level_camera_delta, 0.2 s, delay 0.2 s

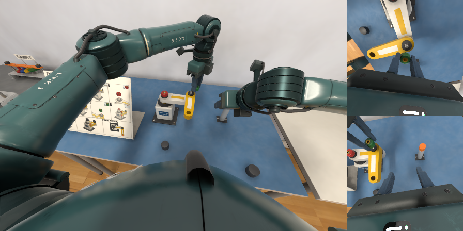R 192 295 302, 1 79 61, 100 0 -2, 59. L 99 303 428, -1 100 0, 63 1 77, 27. Base. Head 9 49. Camera 533, 0 76 65, 100 0 0

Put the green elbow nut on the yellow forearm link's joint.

L484507512500500500473 B500500500
